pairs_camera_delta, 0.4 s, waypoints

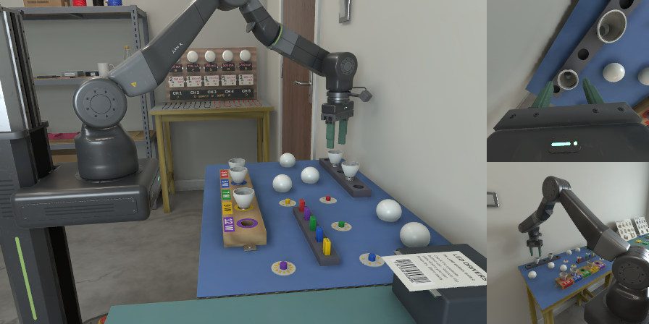R 281 -60 1070, 2 96 29, -69 22 -69, 58. Base. Camera 1148, -2 -96 -29

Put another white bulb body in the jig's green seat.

position x=-1 y=+33 z=+10 | base forward=+0 left=+0 turn_left=+0.0
